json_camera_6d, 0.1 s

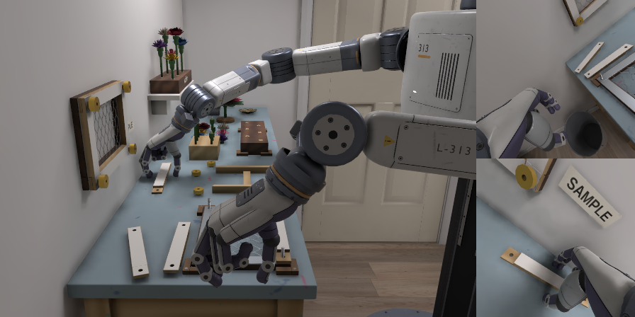R -209 39 1090, 1 95 32, -100 1 0, 57, tips 15 11 124, 24 83 126, 6 83 126, -10 40 66, -21 39 59. L 2 150 516, 0 95 32, 100 0 0, 44, tips 15 -17 125, 24 -76 125, 7 -76 125, -10 -40 66, -22 -39 59. Base. Camera 399, 0 -95 -32
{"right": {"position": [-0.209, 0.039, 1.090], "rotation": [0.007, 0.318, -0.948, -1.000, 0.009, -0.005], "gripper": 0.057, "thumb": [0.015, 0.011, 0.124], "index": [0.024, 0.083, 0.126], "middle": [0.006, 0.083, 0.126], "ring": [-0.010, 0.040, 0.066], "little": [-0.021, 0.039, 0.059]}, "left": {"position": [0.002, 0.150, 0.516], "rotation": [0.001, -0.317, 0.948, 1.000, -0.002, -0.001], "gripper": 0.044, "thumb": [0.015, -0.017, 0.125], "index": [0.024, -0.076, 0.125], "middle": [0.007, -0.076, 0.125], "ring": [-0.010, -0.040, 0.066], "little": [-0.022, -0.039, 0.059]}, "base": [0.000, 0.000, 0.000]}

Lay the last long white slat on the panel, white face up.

{"right": {"position": [-0.209, 0.037, 1.090], "rotation": [0.007, 0.318, -0.948, -1.000, 0.008, -0.005], "gripper": 0.049, "thumb": [0.015, 0.016, 0.124], "index": [0.024, 0.079, 0.126], "middle": [0.006, 0.078, 0.126], "ring": [-0.010, 0.040, 0.066], "little": [-0.021, 0.039, 0.060]}, "left": {"position": [0.002, 0.150, 0.516], "rotation": [0.001, -0.317, 0.948, 1.000, -0.002, -0.001], "gripper": 0.044, "thumb": [0.015, -0.017, 0.125], "index": [0.024, -0.076, 0.125], "middle": [0.007, -0.077, 0.125], "ring": [-0.010, -0.040, 0.065], "little": [-0.021, -0.039, 0.059]}, "base": [0.000, 0.000, 0.000]}
